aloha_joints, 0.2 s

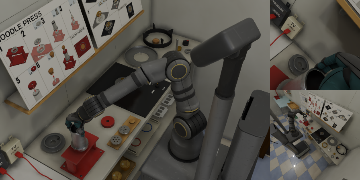R joints -160 -15 -118 111 -54 46 77, 452 217 204, -2 1 -100, 100 -8 -2, 49, tips 13 7 105, 18 67 105, 3 69 105. Torso joints 536. Base. Camera -151 801 1186, 36 -63 -69, -87 -49 0
[-2.788, -0.253, -2.054, 1.938, -0.951, 0.810, 1.343, 0.60, 0.013, 0.007, 0.105, 0.018, 0.067, 0.105, 0.003, 0.069, 0.105, 0.536, 0.000, 0.000, 0.000]

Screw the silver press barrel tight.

[-2.898, -0.455, -1.989, 1.814, -1.136, 1.214, 1.766, 0.42, 0.017, 0.019, 0.104, 0.018, 0.056, 0.103, 0.004, 0.057, 0.104, 0.536, 0.000, 0.000, 0.000]
